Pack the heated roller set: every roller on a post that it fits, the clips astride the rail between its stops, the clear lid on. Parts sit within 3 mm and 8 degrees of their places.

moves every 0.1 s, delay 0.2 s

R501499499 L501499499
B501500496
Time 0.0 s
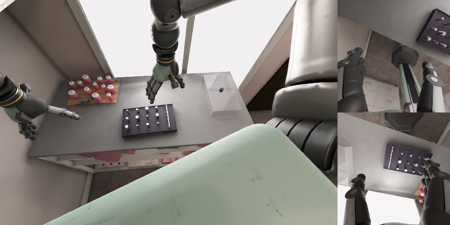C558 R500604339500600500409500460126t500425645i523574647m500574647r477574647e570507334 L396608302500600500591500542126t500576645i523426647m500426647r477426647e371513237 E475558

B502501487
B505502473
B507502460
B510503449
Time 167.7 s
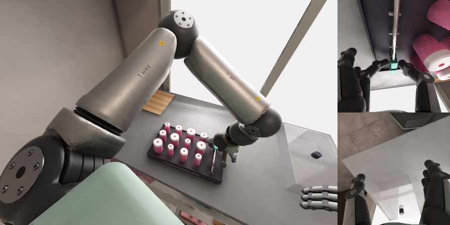C543 R614609261500600500424500565126t500425645i523574647m500574647r477574647e628516192 L554629329497593536409482538020t500519644i523413640m500481646r477414640e506520334 E540544

L493469508500497498500t500501500i500491494r500491494e483470495
L486463518499494497500t500502500i500493495m500498500r500493494e469471503
L476473530498491496500r500495496e457485515
L470488541497490495500i500498498e451497522
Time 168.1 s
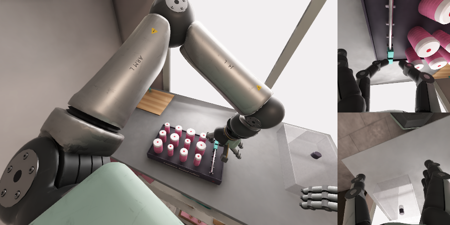C543 R614609261500600500424500565126t500425645i523574647m500574647r477574647e628516192 L553620331498593536408484536021t500520645i523401632m500481646r477401632e502513332 E540544

L467499546497489495500e451506523
L466503546497489495500i500498498e451510521
L465505544497489495500i500497497e451513518
L464505543498488495500e451512514
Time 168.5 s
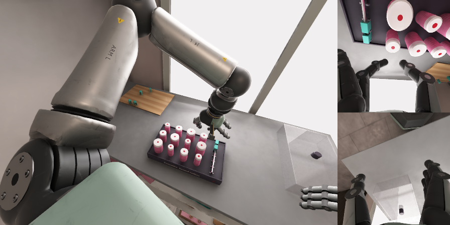C543 R615609261500600500424500565126t500425645i523574647m500574647r477574647e628516192 L541615348500595531403492522024t500522645i523400631m500480646r477397629e482510340 E540544

L463505541498487494500e451520513
L462505540497487495500e450526512
L460506540496487495500e453524507
L460506539497487495500
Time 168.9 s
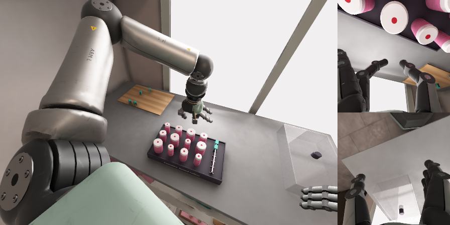C543 R614609261500600500424500565126t500425645i523574647m500574647r477574647e628516192 L525618367502596527400501504025t500522645i523400631m500480646r477397629e460516347 E540544

L459505537497487495500e457524500
L457505535497487495500e460525498
L455505533496486496500
L455505531496486496500
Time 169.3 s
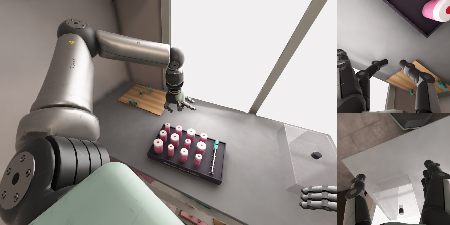C543 R615609261500600500424500565126t500425645i523574647m500574647r477574647e628516192 L507621383505597522402509484025t500522645i523400631m500480646r477397629e439526348 E540544

L454505530497487496500
L453505528497487496500
L451505527496487497500
L452505525496488497500
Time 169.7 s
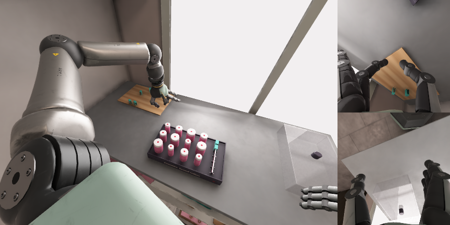C543 R615609261500600499424500565126t500425645i523574647m500574647r477574647e628516192 L488624397508598517408513464025t500522645i523400631m500480646r477397629e425535345 E540544

L450505525497489497500
L451505523497489497500
L450505522497489498500
L452504521497490498500
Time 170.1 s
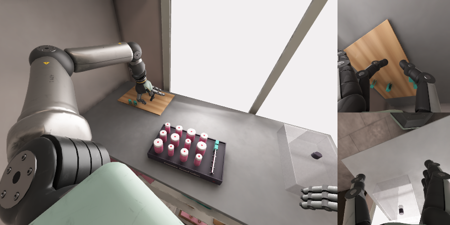C544 R615609261500600499424500565126t500425645i523574647m500574647r477574647e629516192 L467627408510599512416515447025t500522645i523400631m500480646r477397629e416541342 E540544

L461503516498493499500
L473502511499496500500
L485500505
hold
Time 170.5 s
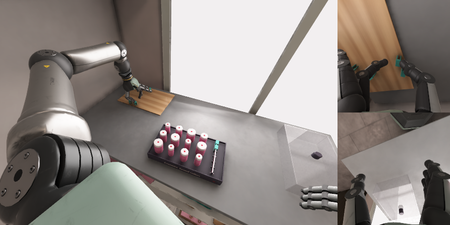C544 R615609261500600499424500565126t500425645i523574647m500574647r477574647e629516192 L447629417512599509425515436025t500522645i523400631m500480646r477397629e415543342 E540544

hold
hold
hold
hold
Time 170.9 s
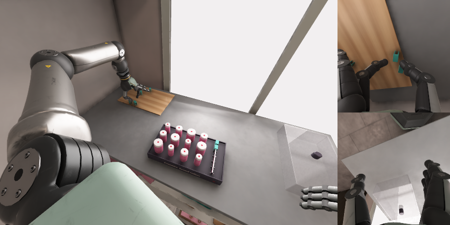C544 R615609261500600499424500565126t500425645i523574647m500574647r477574647e629516192 L446629417512599509425515436025t500522645i523400631m500480646r477397629e415543342 E540544

L501499498
hold
L501498498
hold
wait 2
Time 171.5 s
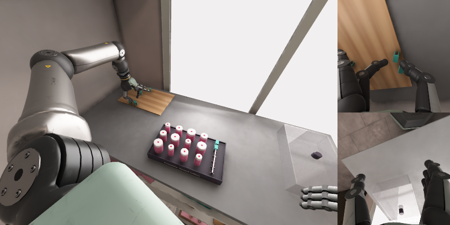C544 R615609261500600499424500565126t500425645i523574647m500574647r477574647e629516192 L446629417512599509425515436025t500522645i523400631m500480646r477397629e415543342 E540544

L499504498
L499510498500501500500
L499513498
L500512499t500498500i500498498m500501500
L500509498t500495500m500505500
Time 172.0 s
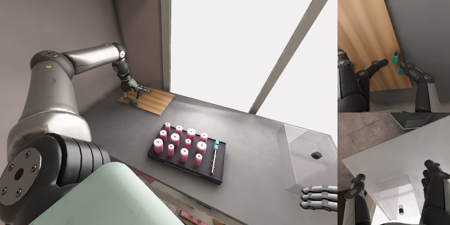C543 R615609261500600499424500565126t500425645i523574647m500574647r477574647e629516192 L446632417512599509424515436025t500522645i523400631m500480646r477397629e415544342 E540544

L500505498
Lt500495500m500505500
L500500499t500495500m500505500
Lt500495500m500505500
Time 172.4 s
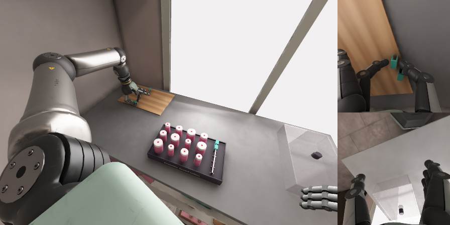C544 R615609261500600499424500565126t500425645i523574647m500574647r477574647e629516192 L446636417512599509424515436018t500519645i523400632m500483647r477397629e415545342 E540544

Lt500495500m500505500
Lt500498499m500503499
Lt500493497i500499499m500512495r500504503
L500497498t500488494i500502502m500520490r500506505
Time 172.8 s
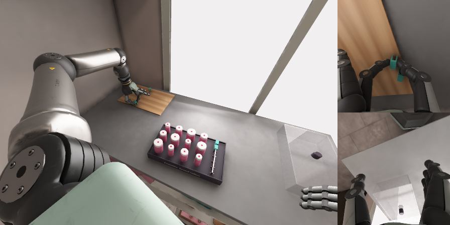C544 R615609261500600499424500565126t500425645i523574647m500574647r477574647e629516192 L446636417512599509424515436010t500515645i523400632m500486647r477397629e415546342 E540544

L502491498t500486493i500506504m500522489r500506505
L506484496t500485494i500507505r500506505
L521482489500503501500i500506505r500506505
L536484481499506502500t500486494i500507504r500507505
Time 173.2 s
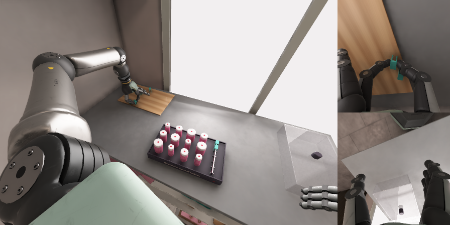C544 R615609261500600499424500565126t500425645i523574647m500574647r477574647e629516192 L446634417511599509424515436008t500514644i523405635m500488646r477403634e415545342 E540544

L545487477499508503500i500507504r500507504
L548488476499509503500i500506504r500506504
L547489475499510503500i500507504r500507504
L545490475498510504500i500507504r500507504
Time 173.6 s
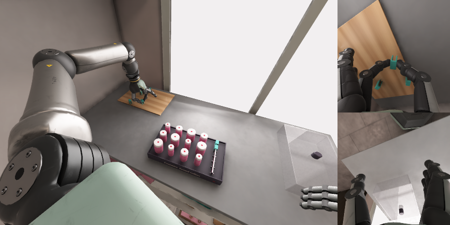C543 R615609261500600499424500565126t500425645i523574647m500574647r477574647e629516192 L462628409509599507418512444008t500513645i523413641m500488646r477411639e416543342 E540544

L546490473498510504500i500503502
L547490472498511503500i500502501r500504502
L544490471498512503500i500501500r500504502e529487509
L543490470498512503500i500500499e534481508
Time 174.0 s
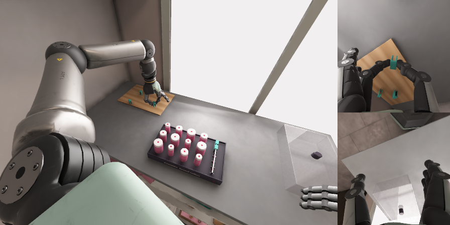C544 R615609261500600499424500565126t500425645i523574647m500574647r477574647e628516192 L484624397504600504409505459008t500513645i523418644m500488646r477418643e428538347 E540544

L543489469497512503500i500501500r500503501e536479506
L543489467497512503500i500503501e539480505
L541489466497512504500e539481503
L538490465497512503500e538483501
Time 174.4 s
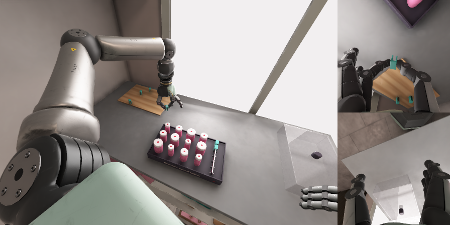C543 R615609261500600499424500565126t500425645i523574647m500574647r477574647e628516192 L501620386499600500404500474008t500513645i523419644m500488646r477421645e438532349 E540544

L538490463497513503500e539481498
L537490462496513503500e541481496
L535489462496512503500e539485495
L535490460496512502500e538488494
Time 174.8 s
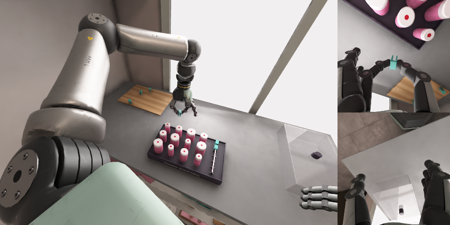C543 R615609261500600499424500565126t500425645i523574647m500574647r477574647e628516192 L519616369493600497400493495008t500513645i523422645m500488646r477422645e458522349 E540544

L533491460496511502500e538483489
L531490459496511502500e539484487
L530490459496511502500e536490488
L531490457496511502500
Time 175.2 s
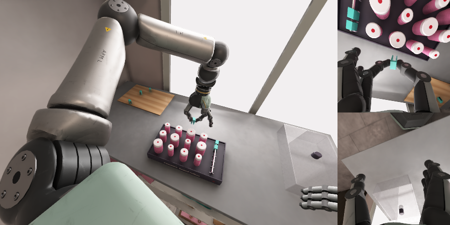C543 R614609261500600499424500565126t500425645i523574647m500574647r477574647e628516192 L534611352488599493401489512008t500513645i523422645m500488646r477422645e474515345 E540544

L530494457496510502500
L529499457496510502500e537496485
L525511461496509501500e535502486
L521522466497508501500
